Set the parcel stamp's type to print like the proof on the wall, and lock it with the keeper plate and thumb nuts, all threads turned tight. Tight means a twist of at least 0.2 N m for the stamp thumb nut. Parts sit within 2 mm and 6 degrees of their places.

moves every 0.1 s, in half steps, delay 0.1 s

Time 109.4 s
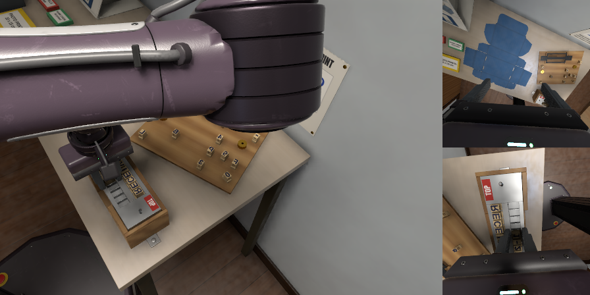C552 R456639332500600500420500440025e510534296 L447562438500600500581500441110e377487406

R508468501500506500500
R523478503500518500500
R548488510500536500500
R576494516500556500500
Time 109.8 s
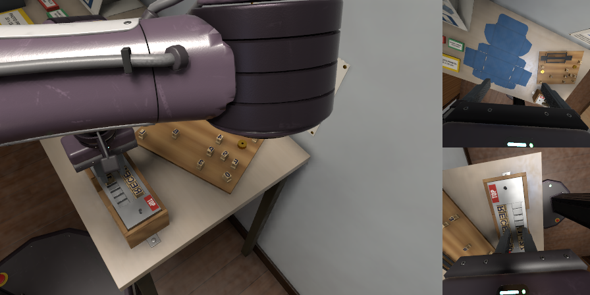C552 R459634333500600500415500448025e510531293 L446562438500600500581500441110e377487406

R596498520500570500500
R609500522500580500500
R612504523498584499500e499502471
R611514525498584499500e500502489
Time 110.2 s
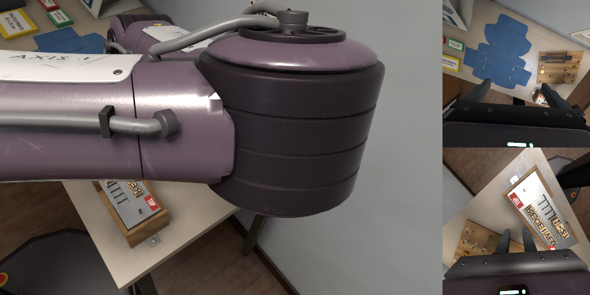C552 R478633337499600500400500493025e511531279 L447562438500600500581500441110e377487406

R611528525501582498500
R612544523501582498500
R600548522501576498500
R580542518501560498500
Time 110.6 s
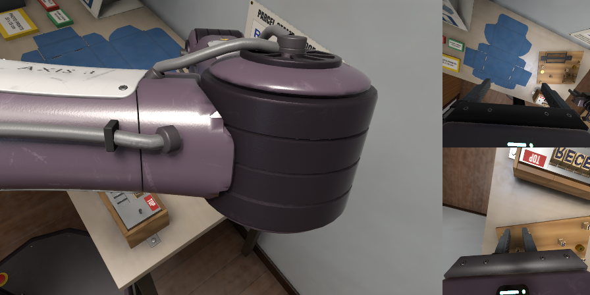C552 R507641343499600500420500560025e511533278 L447562438500600500581500441110e377487406

R553530513501540498500
R525516507501522498500
R507506503501510498500
R499504502
